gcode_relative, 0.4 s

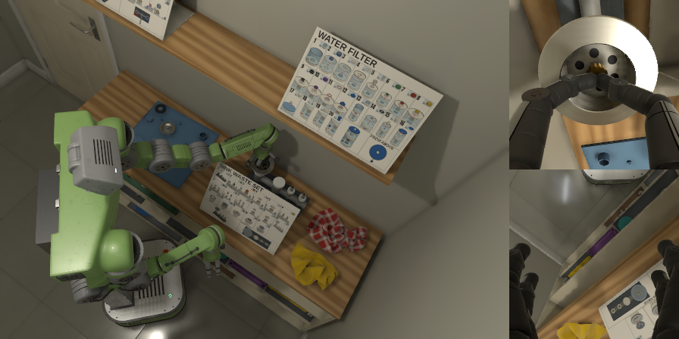R 362 -141 200, 1 0 -100, 0 100 0, 126, tips 18 -74 147, 18 74 147, -18 74 147, -18 -74 147. L 666 287 165, -1 3 -100, -82 -58 -1, 0, tips 18 8 144, 18 -4 143, -18 -69 147, -18 69 146. Base. Camera 274 -549 1775, 19 43 -88, 97 -20 12

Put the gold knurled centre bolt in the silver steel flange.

T2 G91 G1 X0.7 Y0.5 Z4.3 A0.0 B0.0 C0.0 S15.4
T2 M100 (thumb) 0.0 12.7 4.9
T2 M100 (index) 0.0 -20.0 6.9
T2 M100 (middle) 0.0 12.5 0.1
T2 M100 (ring) 0.0 -12.5 0.1
